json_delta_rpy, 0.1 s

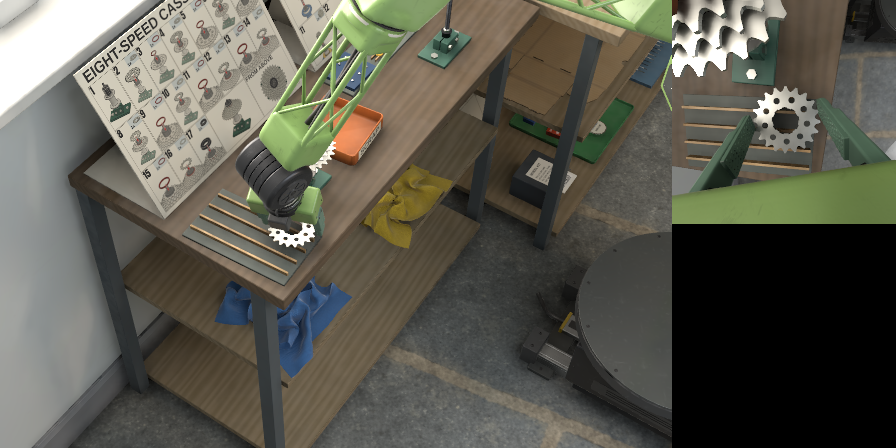R 875 82 37, -12 -33 -93, -94 35 0, 83. Base. Camera 931 1212 1427, -7 -63 -78, -99 10 1

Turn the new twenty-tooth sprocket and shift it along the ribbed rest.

{"arm": {"position": {"x": 3.6, "y": 3.5, "z": 1.4}, "rotation": {"roll": 0.0, "pitch": 0.0, "yaw": 6.4}, "grip": 0.74}}
